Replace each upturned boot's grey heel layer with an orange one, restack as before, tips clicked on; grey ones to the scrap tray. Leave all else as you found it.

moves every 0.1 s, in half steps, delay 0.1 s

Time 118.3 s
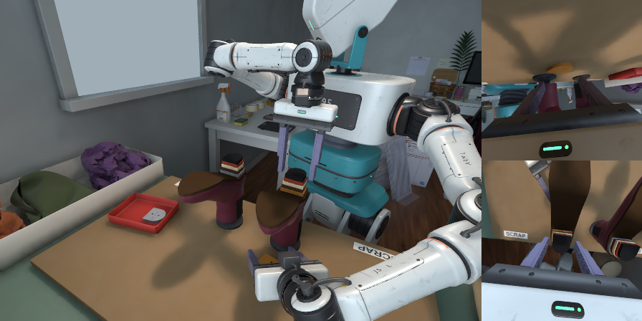C525 R534574380500600500412500548066e484513436 L519616356489548587401500488087e595561321

R500500500500500500500
hold
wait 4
R500508500
R500516500
R498524501
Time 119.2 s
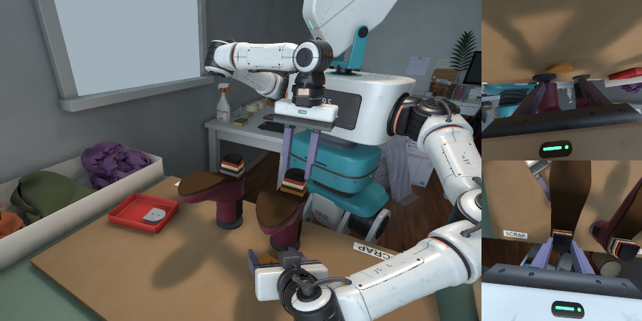C525 R534575380500600500412500548045e484513435 L519616357489549587401500488087e595561321

R498532501
R498538501
R498544501
R498544501
hold
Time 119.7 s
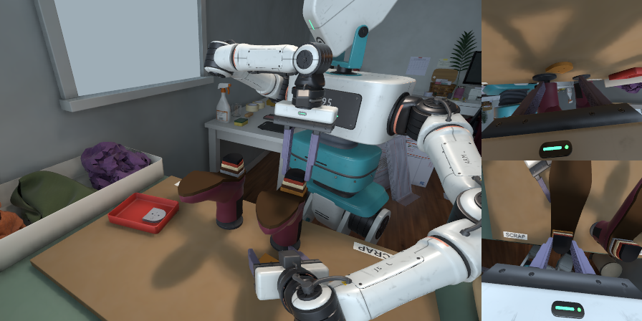C525 R534576380500600498412500548045e483513435 L519616357489549587401499488087e595561321

hold
R498528501
R498518501
R498508501
R498498501
R498496501
hold
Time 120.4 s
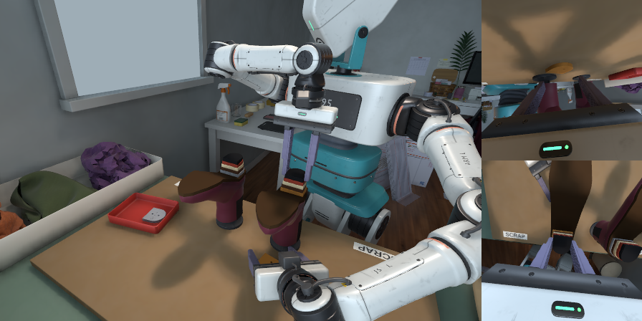C525 R534576380500600499412500548045e483514435 L519616356489548587401500488087e595561321

hold
hold
R498498501502500499523
hold
R498500501
hold
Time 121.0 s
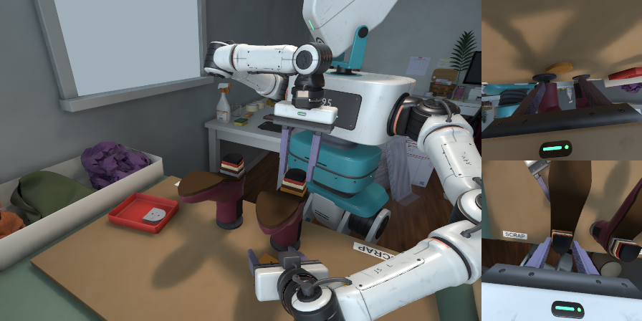C525 R534576380500600500412500548066e483514435 L519616356489548587401500488087e595561321

hold
hold
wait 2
R500480500 L502516499
R500460500 L502530499
R498452501 L503534501
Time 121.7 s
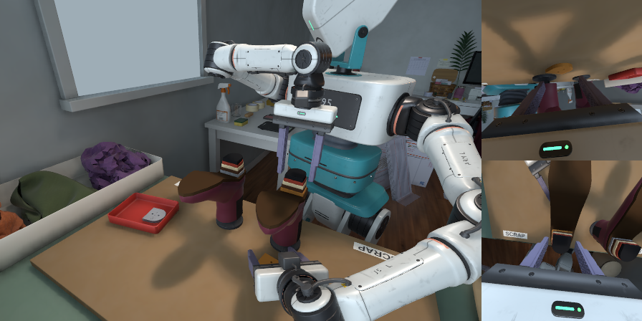C525 R534574380501600500412500548068e484513435 L519617356489549587401500488087e594562321

R495452503500500500504 L500530500500500500460
R473450514 L500518500499500498460
R448450526 L500506500499500498460
R423460539e463488559 L500500500500500500469
R408472548e458484579
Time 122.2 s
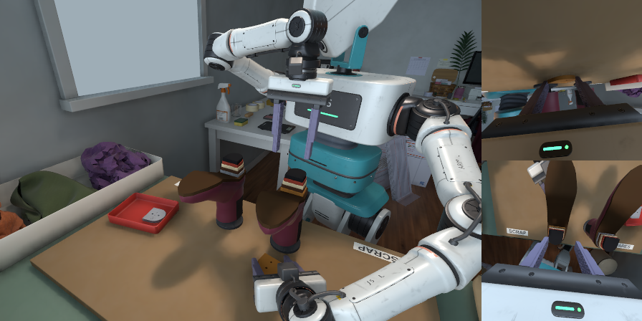C525 R528560383500600500412500548072e482508441 L520623356489549587401500488068e593565323

R401484552e458488586
R401496552e460504580
R408516548e461522570
R418532542501500502500
R445540528
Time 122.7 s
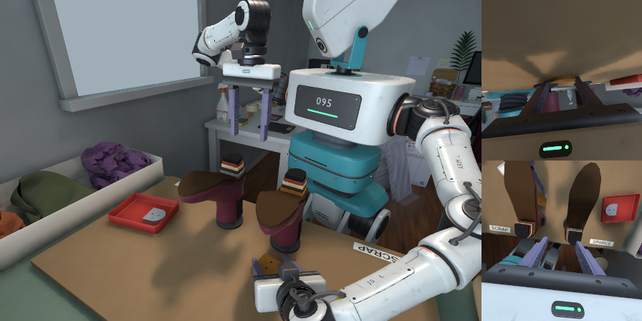C525 R502558397501600500412501548072e470508463 L520623356489548587401500488068e593565323

R473542514
R491542505
R498538501
R500524500
hold
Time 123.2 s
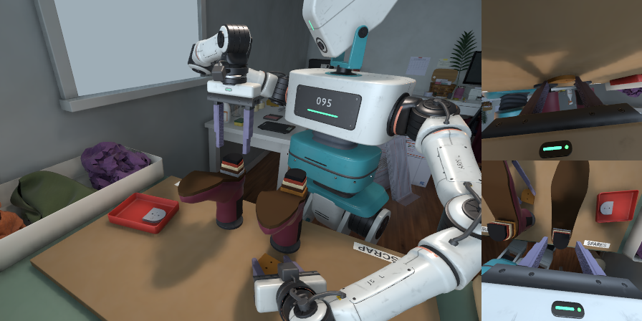C525 R494569401500600500412500548072e465516469 L520623356489548587401500488068e593565323

hold
hold
hold
R503512501 L500478500
R503522501 L502458499
R501526502 L508450498
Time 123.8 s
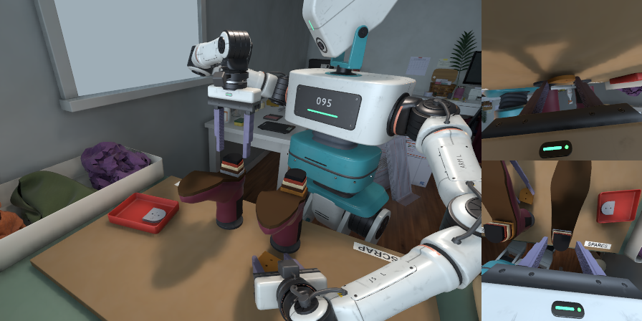C525 R494571401500600500412500548072e465516469 L520620356489548587401500488068e593564322

R501524502500498500460 L519448493
R500514500500498500460 L551448481
R500504500500500500460 L582454469
R502500499500500500460 L606478462
R503500501500500500481 L614506460e592488494
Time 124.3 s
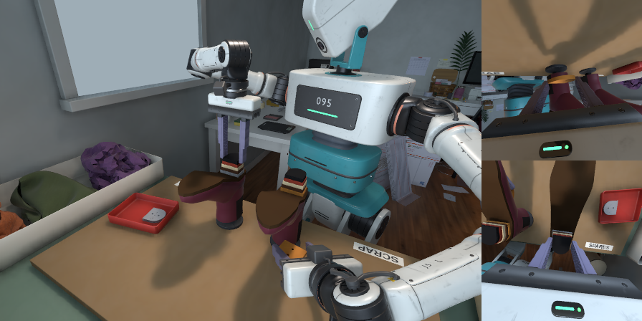C525 R495575401500600500412500547045e464519469 L533607351488549586401500487068e607557317

L602534464e570496500
L581550472
L549554485
L519550493
L504542500
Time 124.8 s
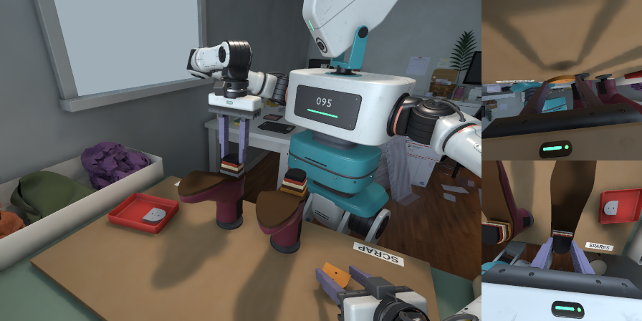C525 R495575401500600500412500547045e464519469 L555618344489548587401500487068e624557317

L500530500499500498518
L500516500
hold
hold
hold
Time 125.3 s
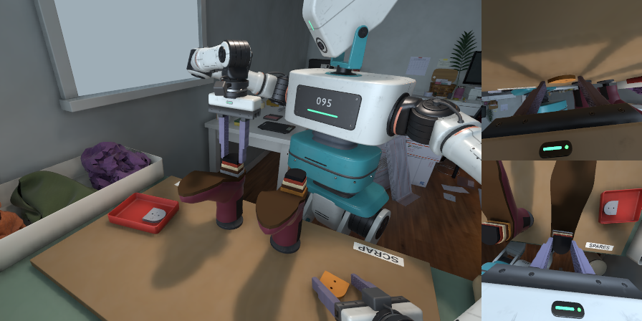C525 R495575401500600500412500547045e464519469 L555623344489548587401500488086e623560318

hold
hold
L500500500500500500500
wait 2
R498490501 L500482500
R498482501 L500462500499500498490
R500480500 L498456501496496493500
Re504490502 L498462501493490481500
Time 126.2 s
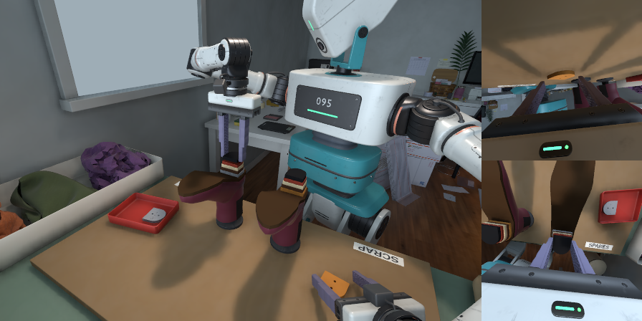C525 R494573401500600500412500547045e464518469 L555619344489548587401501488086e624558318

R500500500 L499466498487478466500
L499466498481470453500e521454497
L500474500480462447500
L499488498479456445500
L501498497477452446500
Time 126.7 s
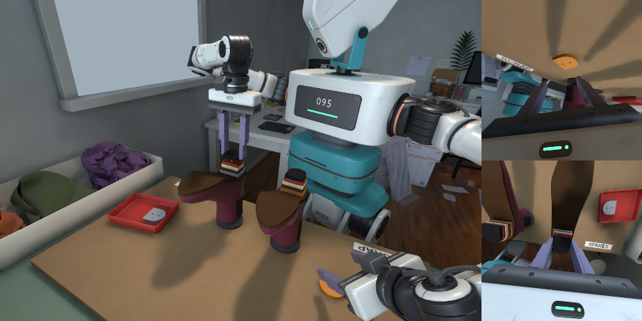C525 R495573401500600500412500547045e465517469 L555610344490564576412530464076e630549317

L502504499476450449500
L502510499474448453500
L501516497474446457500
L499518498475442459500
L499518498475440462500
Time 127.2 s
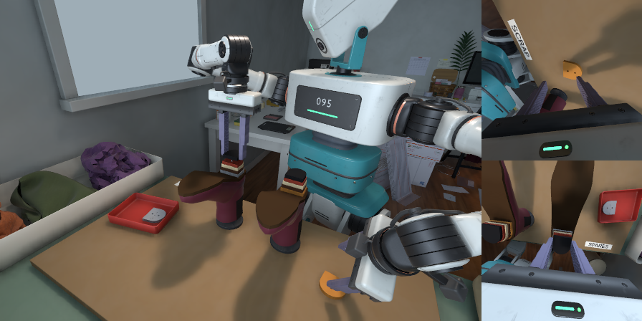C525 R495573401500600500412500547045e465517469 L555612343493584554460548422076e633542317

L502516499475438466500e496476500
L502514499474436472500e493480500
L499512498474438476500e490484499
L499512498476442479500
L499510498478446483500
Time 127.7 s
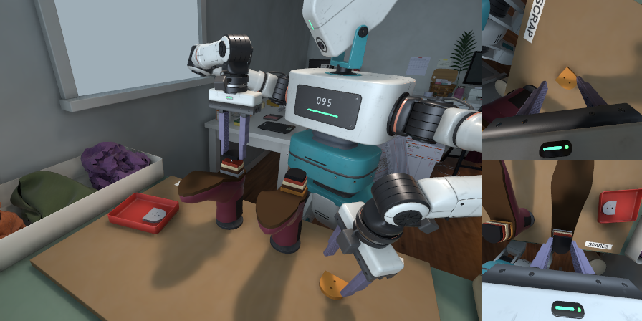C525 R495573401500600500412500547045e465516469 L555616343496596529525529408076e631537317

L500508500477448486500
L500508500478448490500
L500506500479450492500
L500504500483458494500
L500502500487468498500
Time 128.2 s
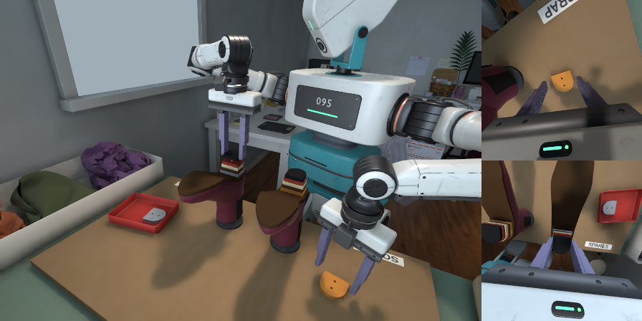C525 R495573401500600500412500547045e465517469 L555619343499600506569505428076e625535316

L500500500493482500500
hold
hold
hold
hold
R500508500 L500516500
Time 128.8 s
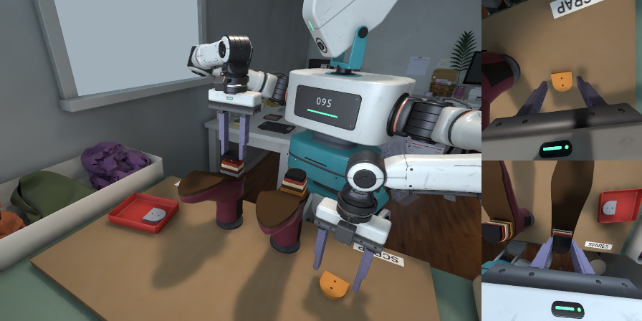C525 R495573401500600500412500547045e465517469 L555619343500600500580500439076e623534316

R500514500500500500525 L500530500500502500500e495504499
R500510500 L500534500
R498506501 L499528498500502500466
R499520498 L500516500
R499536498
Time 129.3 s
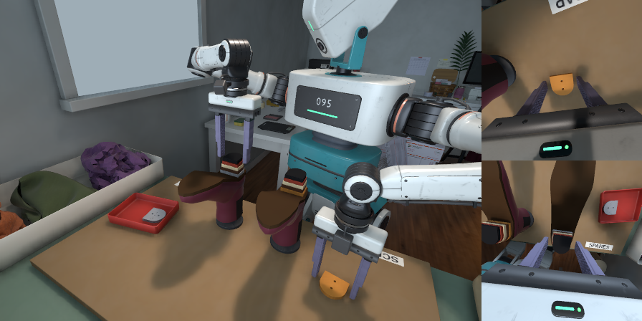C525 R495575401500600500412500547070e465518469 L555625342500600500579500438076e621536316

R499542498
R499538498
R499524498
R500508500
hold
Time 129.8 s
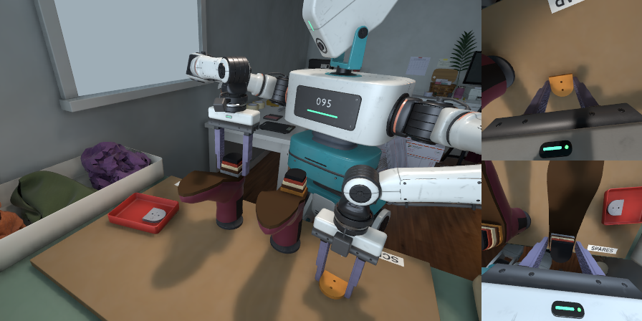C525 R494584401500600500412500547070e463522469 L555626342500600500579500438056e621536316

R500498500500500500472
hold
hold
hold
hold
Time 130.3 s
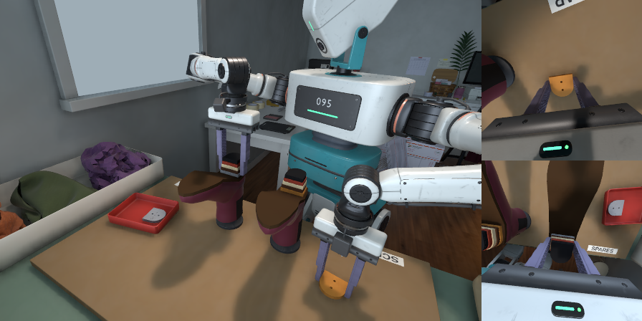C525 R494584401500600500412500547057e463522469 L555626342500600500579500438056e621536316

hold
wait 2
R500488500
R500472500 L500496500
R500456500 L500478500
R500446500 L500454500500502500500
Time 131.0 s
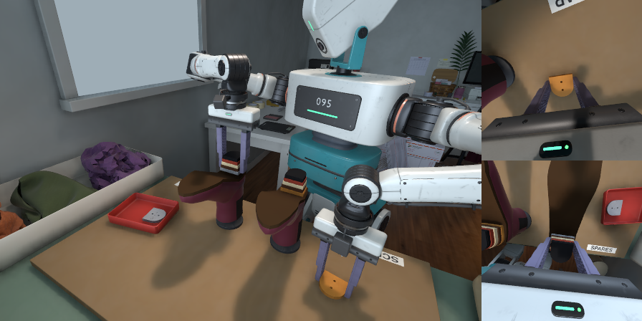C525 R494581401500600500412500547056e464521469 L555626342500600500579500438056e622536316

R500442500 L502426503500516500500
R500446500 L502404508499532498500
R498454501500502500500e508474502 L499390514501554497500e502454508
R492464502500504500500 L492384521502572499500
R478472502500512500500 L484382528500582500500
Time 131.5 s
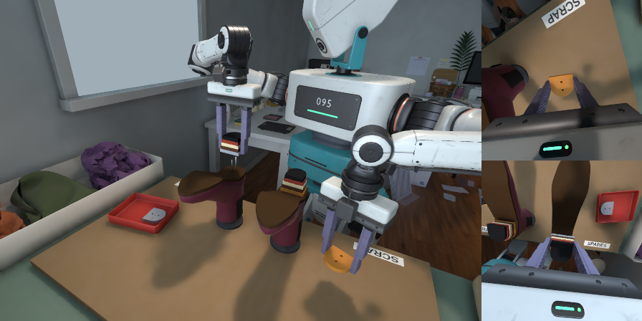C525 R494567401500600500412500548056e466515469 L555604344500600500561500421056e624528317

R462478502500520500500 L476388533499586498500
R441494503500530500500 L460396538501588497500
R422510502500540500500 L449406543501590497500e430452516
R406530503500548500500 L437420550502590499500e417456522
R394542503499554503500 L424432555500590500500e404464527
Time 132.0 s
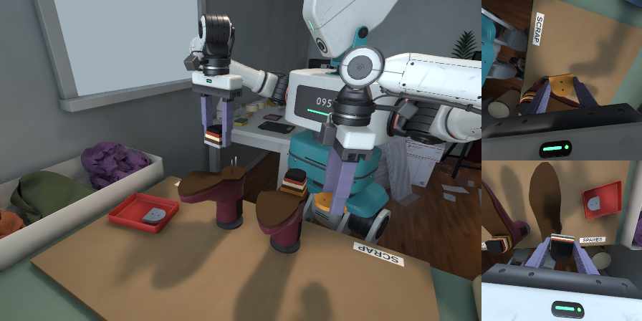C525 R481564401501600501426500567056e465514472 L546574354501600499483499401056e612515320

R393552504499556503500 L411450558500588500500e393474536
R394558503500554500500 L403462563502584499500
R397560503500552500500 L396474564501580502500
R402558503499550503500 L394484564501578502500
R409558503499546503500 L394492564501580502500
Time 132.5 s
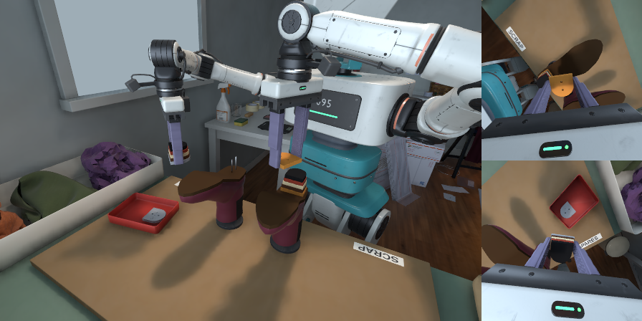C525 R452578402501600501469500595056e462522475 L521560370501600500416501445056e583509332

R412558501499544503500 L394500561501584502500
R417558501499542503500 L399512558499586503500
R424558501499538503500 L410522552499586503500
R430558500499534503500 L434532537499572503500
R439556499498530501500 L458538520501554502500
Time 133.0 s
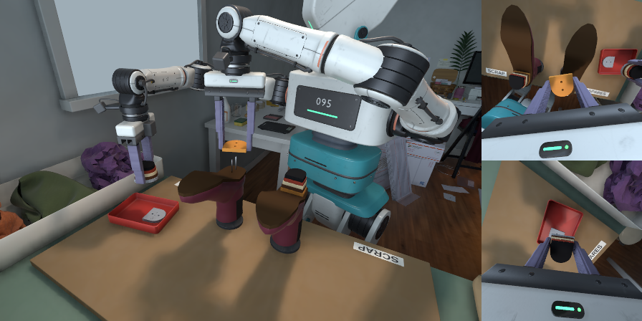C525 R428594404501600501510499599056e461530470 L494561387502600499402502522056e557513353

R452554498500522500500 L480540505501532502500
R467550499501512502500 L494536501501512502500
R483542499499506503500 L499520498
R493536500
R499532498
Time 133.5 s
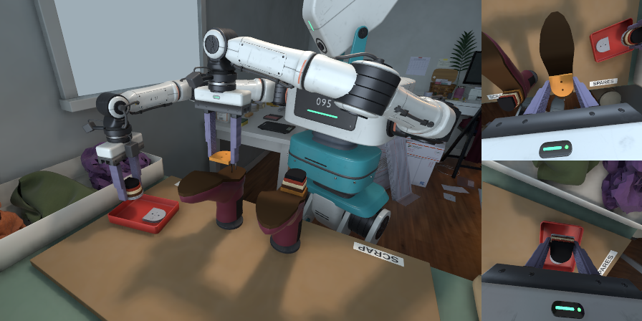C525 R417609404500600501528499596056e462538463 L488570390501600500412501547056e552518355

R500530500
R502516499
hold
hold
hold
